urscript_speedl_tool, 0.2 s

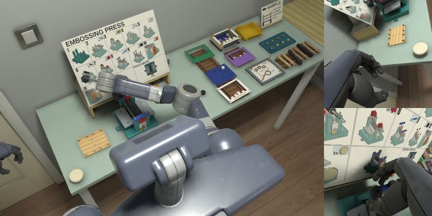R -188 981 791, 0 100 0, 24 0 97, 38, tips 14 20 124, 24 73 125, 7 73 125, -10 41 65, -22 40 58. L -522 922 424, 0 100 0, -48 0 -88, 33, tips 15 -23 124, 24 -71 126, 6 -71 126, -10 -40 66, -22 -39 59. Base. Camera 1124, 0 81 59, 100 0 0

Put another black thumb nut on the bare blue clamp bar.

speedl(in_tool([0.002, -0.001, -0.034, 0.00, 0.00, 0.00]), a=5) # right
rq_move(154) # right
set_thumb([0.005, 0.000, -0.001]) # right
set_index([0.000, 0.000, 0.000]) # right
set_middle([0.000, 0.000, 0.000]) # right
set_ring([0.000, -0.005, 0.003]) # right
set_little([0.000, 0.000, 0.000]) # right
speedl(in_tool([0.000, 0.000, 0.000, 0.00, 0.00, 0.00]), a=5) # left
rq_move(166) # left
set_thumb([0.000, 0.000, 0.000]) # left
set_index([0.000, 0.000, 0.000]) # left
set_middle([0.000, 0.000, 0.000]) # left
set_ring([0.000, 0.000, 0.000]) # left
set_little([0.000, 0.000, 0.000]) # left
set_base([0.000, 0.000, 0.00])
